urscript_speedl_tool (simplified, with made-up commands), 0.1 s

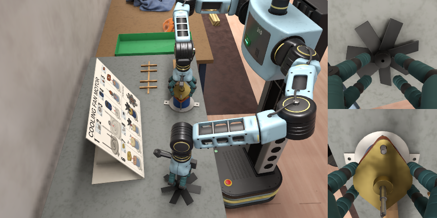R 59 779 901, -1 100 7, -99 -1 10, 63, tips 19 -39 130, 19 40 131, -19 42 131, -19 -41 131. L 34 803 471, 0 100 0, 34 0 94, 32, tips 19 24 131, 19 -24 131, -19 -24 131, -19 24 131. Base. Camera 866, -2 70 71, 100 3 0

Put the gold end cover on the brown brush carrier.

right: speedl(in_tool([0.000, 0.000, 0.000, 0.00, 0.00, 0.00]), a=5)
right: rq_move(143)
right: set_thumb([0.009, -0.191, 0.045])
right: set_index([-0.020, 0.294, 0.095])
right: set_middle([-0.020, 0.310, 0.105])
right: set_ring([-0.020, -0.314, 0.105])
left: speedl(in_tool([0.000, 0.000, 0.000, 0.00, 0.00, 0.00]), a=5)
left: rq_move(182)
left: set_thumb([0.000, 0.000, 0.000])
left: set_index([0.000, 0.000, 0.000])
left: set_middle([0.000, 0.000, 0.000])
left: set_ring([0.000, 0.000, 0.000])
set_base([0.000, 0.000, 0.00])
